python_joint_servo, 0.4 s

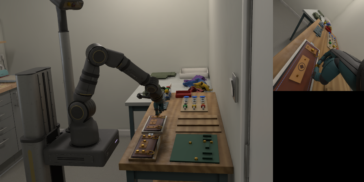R joints 6 13 36 119 39 30 -79, 380 266 54, 1 -1 -100, 26 97 0, 3, tips 15 27 90, 15 49 92, 6 37 57. Torso joints 525. Base. Camera 585 -1309 546, -19 96 -22, 98 19 -6
arm.servo_j([0.099, 0.235, 0.628, 2.074, 0.683, 0.517, -1.371])
arm.gripper.move(0.003)
arm.move_thumb(0.015, 0.027, 0.090)
arm.move_index(0.015, 0.049, 0.092)
arm.move_middle(0.006, 0.037, 0.057)
torso.move(0.525)
base.move(0.000, 0.000, 0.000)

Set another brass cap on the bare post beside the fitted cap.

arm.servo_j([-0.176, 0.308, 0.608, 2.043, 0.539, 0.338, -1.067])
arm.gripper.move(0.000)
arm.move_thumb(0.014, 0.030, 0.089)
arm.move_index(0.015, 0.047, 0.091)
arm.move_middle(0.006, 0.037, 0.058)
